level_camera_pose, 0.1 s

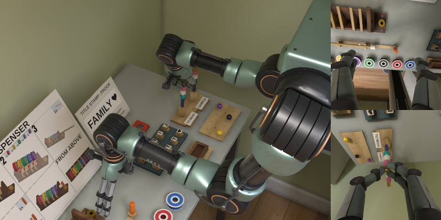R 81 1159 1266, 21 91 36, -86 0 51, 0, tips 0 -9 145, 12 9 146, -12 8 147. L -112 1156 831, 0 100 0, 45 0 89, 126, tips 0 75 145, 12 -74 147, -12 -74 147. Base. Camera 2127, 1 71 70, 100 -2 0
R520790566521591536414500551000t500500500i500500500m500500500 L472789458500600500545500589126t500500500i500500500m500500500 B500500500

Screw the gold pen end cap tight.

R520790567527591532424500565000t500514494i500490496m500488494
